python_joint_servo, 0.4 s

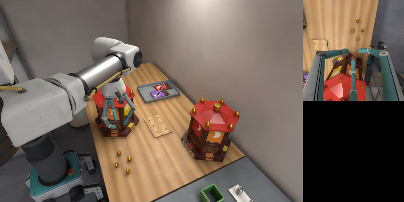R joints 79 81 -84 117 -94 86 66, 378 -346 172, 0 0 -100, -87 50 0, 36, tips 0 -25 199, 22 13 200, -21 12 200. Torso joints 440. Camera 254 -837 674, 38 68 -63, 88 -48 1
arm.servo_j([1.373, 1.415, -1.470, 2.048, -1.649, 1.497, 1.159])
arm.gripper.move(0.036)
arm.move_thumb(0.000, -0.025, 0.199)
arm.move_index(0.022, 0.013, 0.200)
arm.move_middle(-0.021, 0.012, 0.200)
torso.move(0.440)

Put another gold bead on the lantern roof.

arm.servo_j([1.196, 1.447, -1.562, 2.008, -1.785, 1.262, 1.119])
arm.move_thumb(0.000, -0.024, 0.200)
arm.move_index(0.021, 0.013, 0.200)
arm.move_middle(-0.021, 0.013, 0.200)
